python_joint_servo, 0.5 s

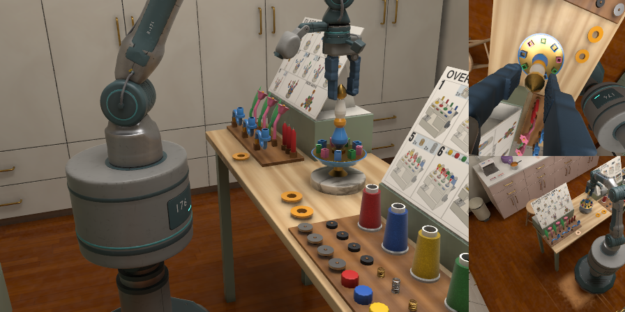R joints -14 22 91 0 67 -114, 564 130 1018, -1 0 -100, -80 -61 1, 41. Torso joints 90. Base. Camera 738 -1107 1330, -32 88 -36, 94 33 -5
arm.servo_j([-0.237, 0.383, 1.589, 0.006, 1.176, -1.988])
arm.gripper.move(0.041)
torso.move(0.090)
base.move(0.000, 0.000, 0.000)

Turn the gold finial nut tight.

arm.servo_j([-0.227, 0.416, 1.539, 0.001, 1.199, -2.831])
